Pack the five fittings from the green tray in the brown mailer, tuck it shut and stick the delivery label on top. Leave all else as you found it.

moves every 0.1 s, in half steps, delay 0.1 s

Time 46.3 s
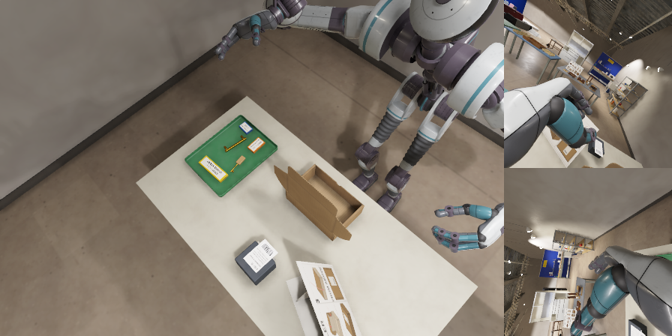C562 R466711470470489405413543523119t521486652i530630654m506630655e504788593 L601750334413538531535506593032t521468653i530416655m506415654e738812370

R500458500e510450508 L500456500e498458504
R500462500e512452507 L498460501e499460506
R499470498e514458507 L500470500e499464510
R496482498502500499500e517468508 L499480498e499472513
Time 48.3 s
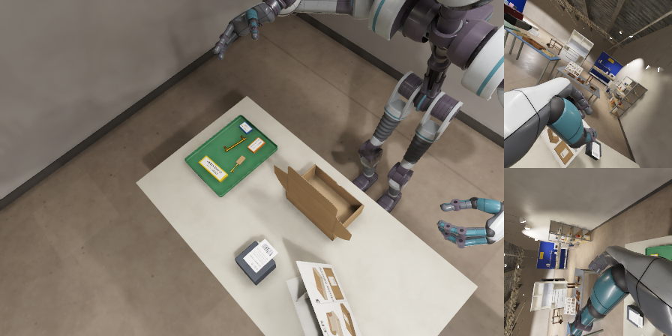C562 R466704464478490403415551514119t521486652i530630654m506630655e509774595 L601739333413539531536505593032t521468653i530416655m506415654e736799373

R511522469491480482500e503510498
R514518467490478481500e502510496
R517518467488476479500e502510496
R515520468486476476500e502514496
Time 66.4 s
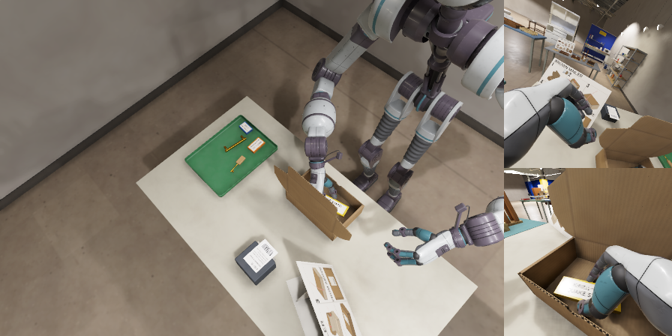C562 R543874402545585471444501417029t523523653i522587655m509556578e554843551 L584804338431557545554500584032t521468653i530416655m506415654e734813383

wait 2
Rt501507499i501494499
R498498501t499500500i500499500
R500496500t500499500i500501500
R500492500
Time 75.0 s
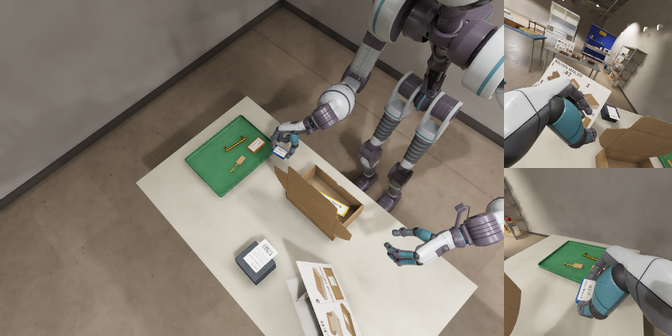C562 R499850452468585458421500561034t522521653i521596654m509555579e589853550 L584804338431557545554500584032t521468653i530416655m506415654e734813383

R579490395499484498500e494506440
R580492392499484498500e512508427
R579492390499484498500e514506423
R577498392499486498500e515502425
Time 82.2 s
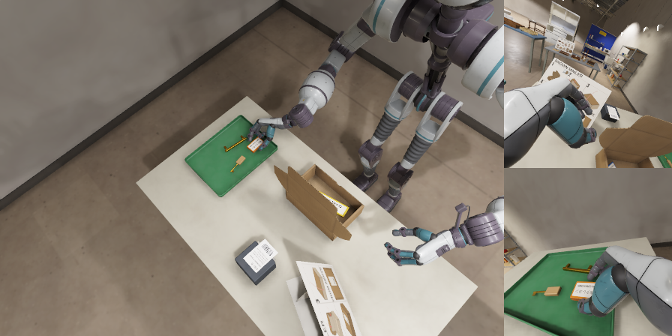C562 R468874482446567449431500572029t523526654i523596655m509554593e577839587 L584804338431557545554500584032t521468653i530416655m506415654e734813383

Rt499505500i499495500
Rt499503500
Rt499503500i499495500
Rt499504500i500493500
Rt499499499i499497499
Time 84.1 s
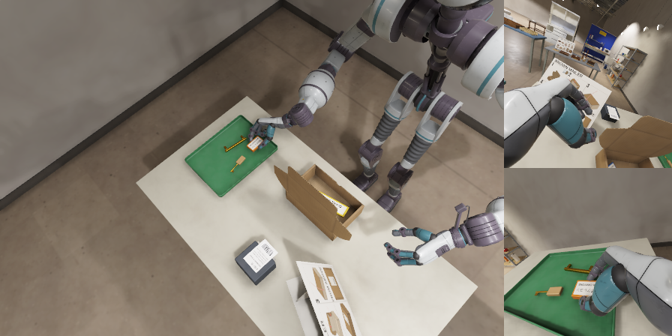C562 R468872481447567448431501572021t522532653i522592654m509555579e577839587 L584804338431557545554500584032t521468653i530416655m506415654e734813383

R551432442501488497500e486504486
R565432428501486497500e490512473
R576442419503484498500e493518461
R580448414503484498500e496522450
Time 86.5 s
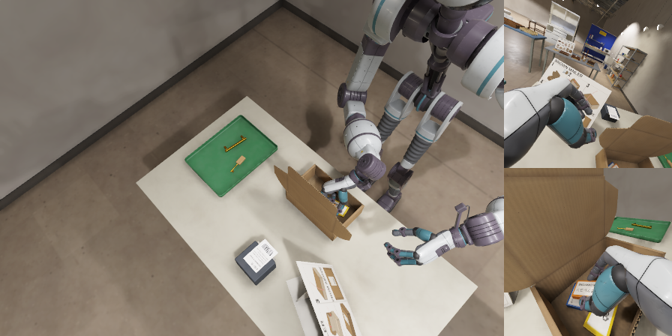C562 R542869391482581444406502533022t522532653i522592654m509555579e580853524 L584804338431557545554500584032t521468653i530416655m506415654e734813383

hold
hold
hold
R500500500t500506499i501493499
R500498500t500501500i500499500
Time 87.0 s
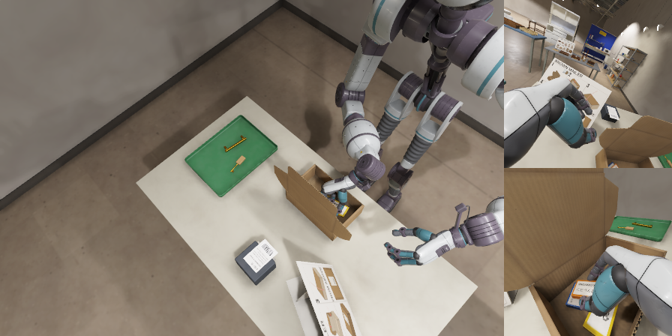C562 R542870391482581444406502533022t522532653i522592654m509555579e578853524 L584804338431557545554500584032t521468653i530416655m506415654e734813383

R500496500t500499500i500501500
R500494500
R500484500t500499500i500501500
R498468504t500499500i500501500
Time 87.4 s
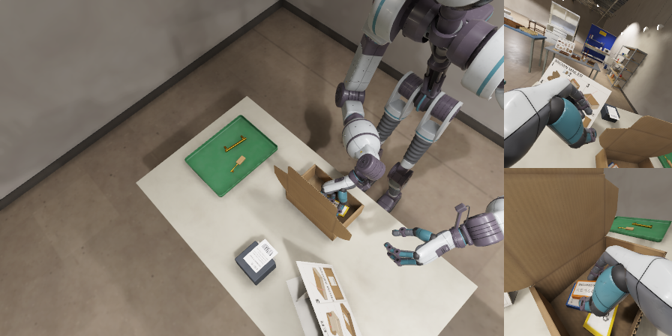C562 R542869391482581444406502533024t522530653i522593654m509555579e578853524 L584804338431557545554500584032t521468653i530416655m506415654e734813383

R494442509t500495500i500505500m500500501e489496491
R487424516501502502500t500501500i500499500m500499514e482494488
R468420535501508502500t500505500i501494500e477494498
R449428558500510500500t500510500i501490500e475494517
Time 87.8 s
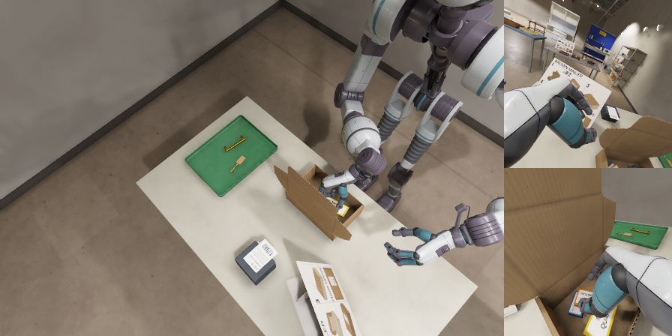C562 R540858393481581444406502534028t521527653i522596654m509555582e576852523 L584804338431557545554500584032t521468653i530416655m506415654e734813383

R431444577499512498500t500505500i501489500e471496536
R420462586501514497500t500503500i501489500m500500501e468494550
R413480589501514497500t500502500i500496500e469492559
R409488587500514500500i500496500e470488563
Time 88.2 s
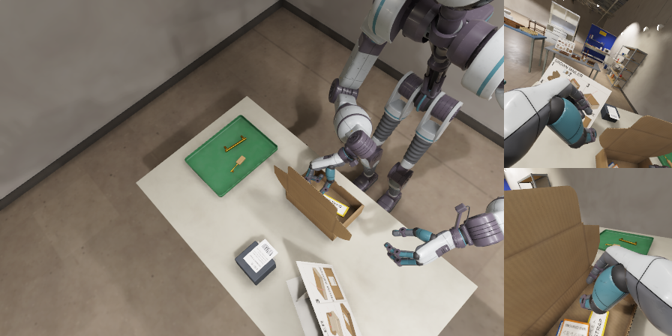C562 R527846408478581446409503542013t522535653i523583655m509554592e570851530 L584804338431557545554500584032t521468653i530416655m506415654e734813383

R407500588503514501500t500499500i500499500e470488568
R406502586503512501500t500504499i501493499m500500498e471486565
R405508585502512499500t499501500i500499500m500500501e474484565
R405516582503512498500t500502500i500498500m499500500e475482564
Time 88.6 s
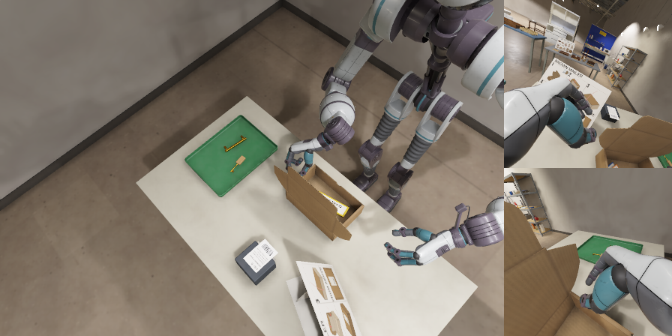C562 R507844427473581448413503550010t522536653i523579654m509554592e564848544 L584804338431557545554500584032t521468653i530416655m506415654e734813383

R404520580504512499500t501506499i501495499m500500498e475478560
R402526577506512501500t500499500i500501500m500500501e478478558
R403534574504510502500t500504499i500497499m500500499e479480552
R401538568504510502500t499497501i499503501m500500502e479480545
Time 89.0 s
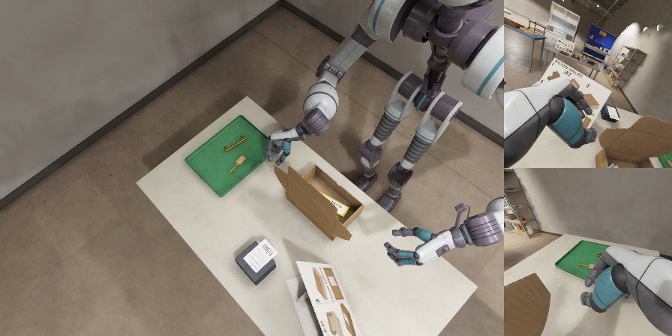C562 R486849445470583453418503557003t522541652i524575654m509554591e559844557 L584804338431557545554500584032t521468653i530416655m506415654e734813383

R403550560506510501500e480482532
R407554547506510501500e481484518
R419562530506508501500i500501500e485492503
R432560514504506502500e486498490
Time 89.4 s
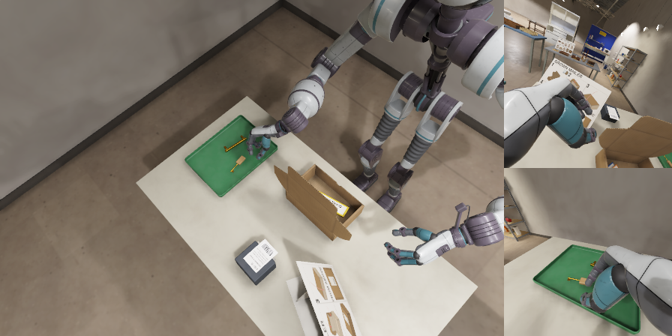C562 R465859458467584458422501563007t521538653i523578655m509554593e554840565 L584804338431557545554500584032t521468653i530416655m506415654e734813383

R456544503504504502500
R477528498
R491512497
hold
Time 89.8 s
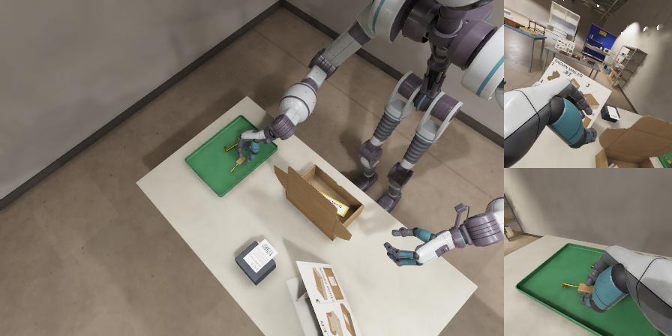C562 R454868460465585461424498565008t521538653i524578655m509554593e552840562 L584804338431557545554500584032t521468653i530416655m506415654e734813383

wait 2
Ri500501500
Rt500494501i499508502
Rt500480503i498520503
Rt500462501i498537501
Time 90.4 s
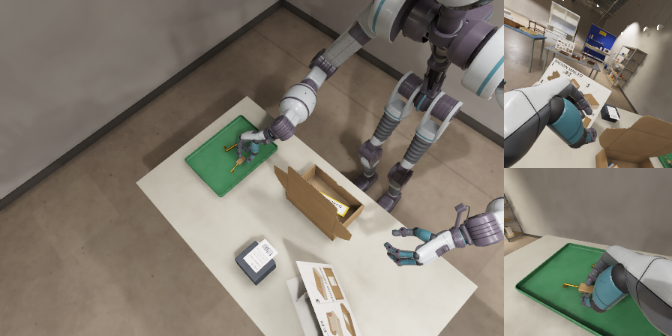C562 R454869460465585461424498565010t521537653i523580655m509554593e552840562 L584804338431557545554500584032t521468653i530416655m506415654e734813383

Rt500458499i499534499
Rt501471497i500527496
Rt500483497i500516496
Rt500492498
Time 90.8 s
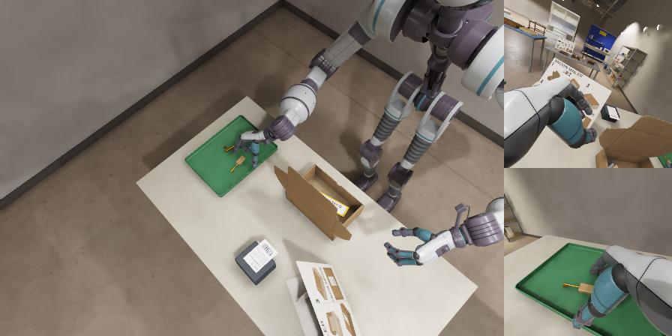C562 R454869460465585461424498565073t521494654i521620656m509554593e552840562 L584804338431557545554500584032t521468653i530416655m506415654e734813383

hold
hold
Rt500503501i500492502
R497502499t500507502i500489502
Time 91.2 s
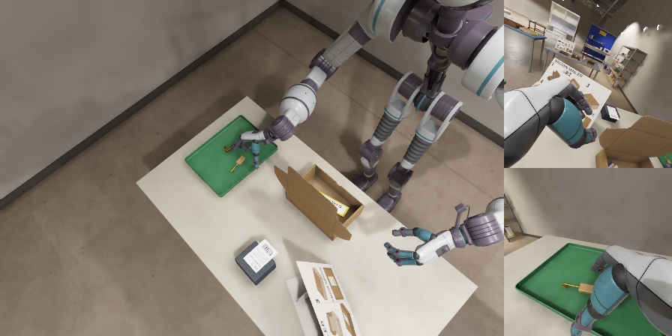C562 R454869460465585461424498565085t521486652i521629653m509554593e552840562 L584804338431557545554500584032t521468653i530416655m506415654e734813383

R496504501t500510501i500487501
R496504501500498500500t500511501i500489500
R496502501t500510500i500490500
R496502501500498500500t500510499i500490499
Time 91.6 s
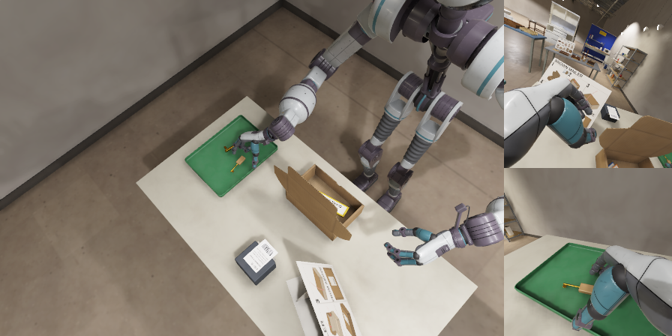C562 R453870460465585461424498564067t522497654i521614655m509554593e552840562 L584804338431557545554500584032t521468653i530416655m506415654e734813383

R496502501500498500500t500499500i500489493
R496504501500498500500t500496500i502489488
R496504501500498500500i503491484
R496504501500498500500t500499500i502493489
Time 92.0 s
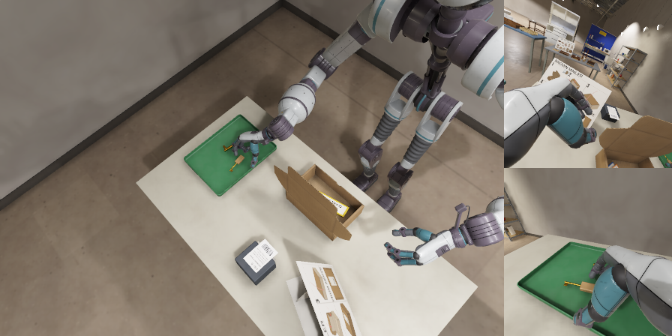C562 R452870460465585460423498563056t522500654i522599648m509554593e552839563 L584804338431557545554500584032t521468653i530416655m506415654e734813383

R496504501500498500500t500505500i499501504m500500499
R496504501500498500500t500511500i499499506m500500496
R496506501500498500500t500514501i500496504
R494506499501498502500i501494499m500500496
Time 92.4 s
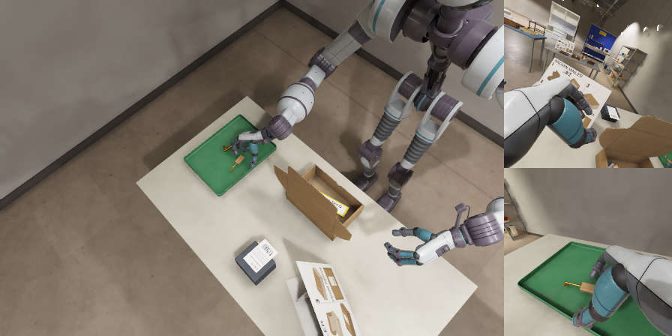C562 R452870461466585459422499562053t523501653i523595645m509554592e551839563 L584804338431557545554500584032t521468653i530416655m506415654e734813383

R500500500500500500500t498514500i502493490m500500496
R503502501500500500500i502495490m500500496
Rt498509499i501497492m500500496
Rt499509497i501492497m500500496
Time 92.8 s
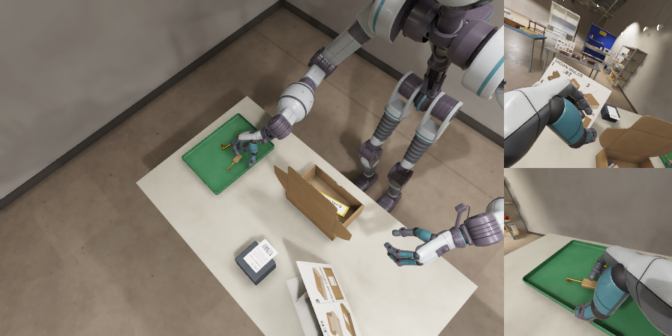C562 R452870460467585458421500562036t523514654i525586636m509554586e551839564 L584804338431557545554500584032t521468653i530416655m506415654e734813383

R498502501t499511493i501493499m500500496
Rm500500496
R500500500501500502500t500506493i500497500m500501497
R500502500t502502486i498512502m500500508
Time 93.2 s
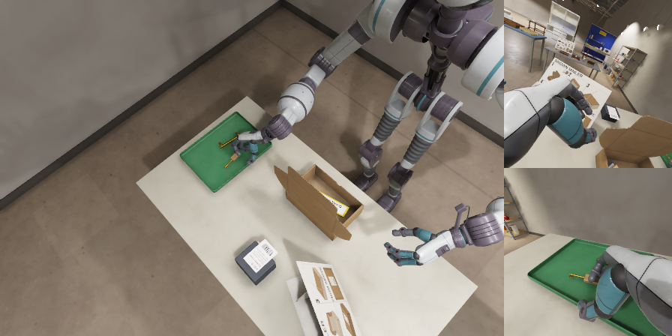C562 R452871461467585459421499561022t522525648i526579633m509554581e551839564 L584804338431557545554500584032t521468653i530416655m506415654e734813383

R500504500t500499490i499501502m500500513
Rt499490501i500497501
Rt498490507i500495500
Ri500496500
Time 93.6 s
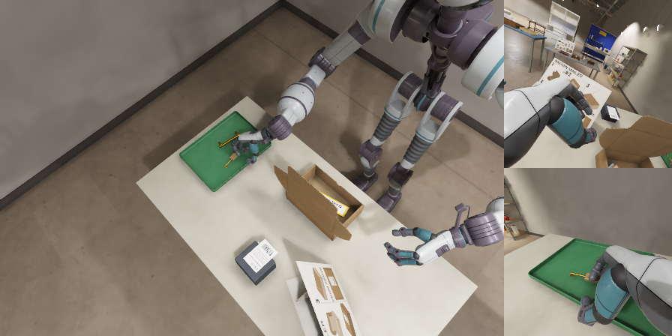C562 R451871461466585459421498561023t523524638i526581635m509554592e551839564 L584804338431557545554500584032t521468653i530416655m506415654e734813383

Ri501495500
hold
Ri500495500
Ri500495500
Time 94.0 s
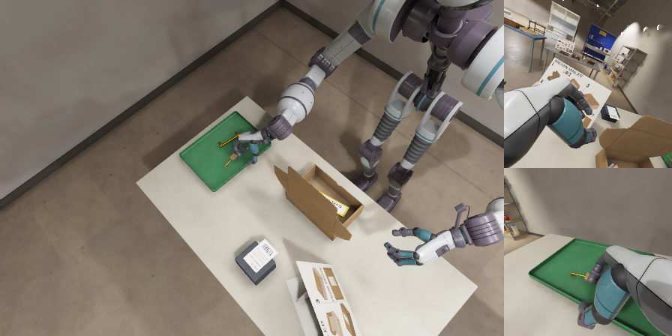C562 R451871461466585459421498561027t522517644i527575635m509555593e551839564 L584804338431557545554500584032t521468653i530416655m506415654e734813383

Ri500495500
Ri500495500
Ri500495500
Rt501502498i500499500
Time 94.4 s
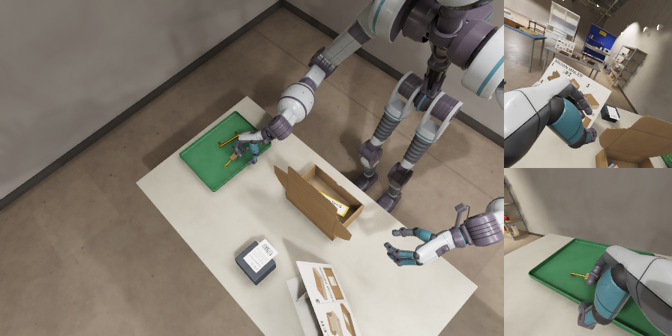C562 R451871461466585459421498561024t522517644i527569635m509555593e551839564 L584804338431557545554500584032t521468653i530416655m506415654e734813383

Rt501506496i500498499m500500498
Rt501504494i500498500m500499500
Rt501504491m500499500
Rt501504493m500500501
Rt501504495
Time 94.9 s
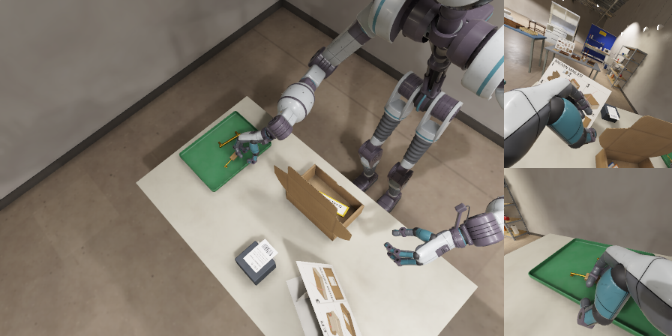C562 R451871461466585459421498561016t523523636i528566636m509554593e551839564 L584804338431557545554500584032t521468653i530416655m506415654e734813383

Rt501504499
Rt500504500
Rt500505500
Rt500505500
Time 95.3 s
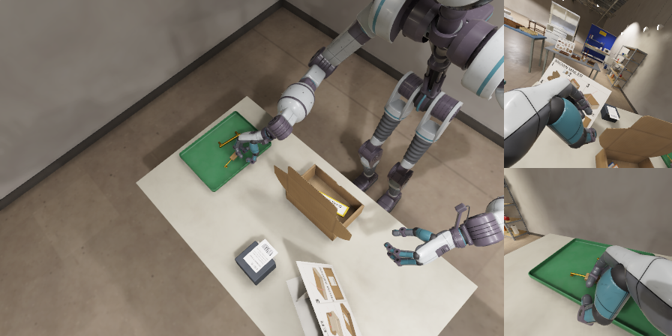C562 R451871461466585459421498561011t524529634i528565636m509554593e551839564 L584804338431557545554500584032t521468653i530416655m506415654e734813383

Rt500505500
Rt500505500
Rt500505500
Rt500506500
